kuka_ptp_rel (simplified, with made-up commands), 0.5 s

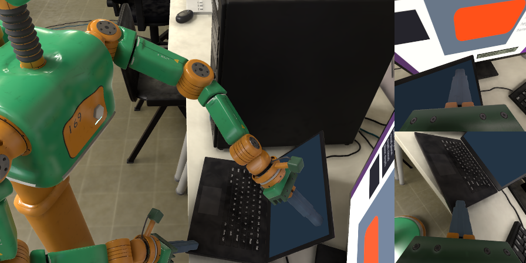R joints -1 21 -43 88 -144 24 -49, 333 9 33, 48 61 -63, 87 -39 29, 0. L joints 66 19 -90 58 21 -33 -111, 598 93 176, 81 -13 -58, -15 -99 1, 0. Torso joints 847. Camera 484 -392 866, -23 67 -70, 94 34 1

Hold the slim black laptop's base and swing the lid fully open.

R: PTP_REL {A1 -0.64, A2 0.13, A3 0.51, A4 1.28, A5 -0.80, A6 0.69, A7 0.45}
L: PTP_REL {A1 -0.52, A2 7.31, A3 -0.57, A4 12.35, A5 -4.56, A6 -3.96, A7 1.13}
